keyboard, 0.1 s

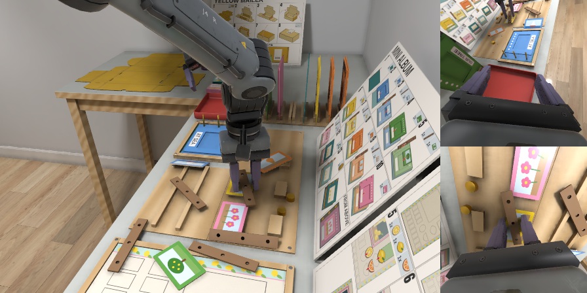R 30 440 573, 0 100 0, -99 0 -11, 32. L -60 357 1003, 23 55 -80, -91 40 2, 94. Base. Camera 463, -3 52 86, 100 5 0

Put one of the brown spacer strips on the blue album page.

R> x10
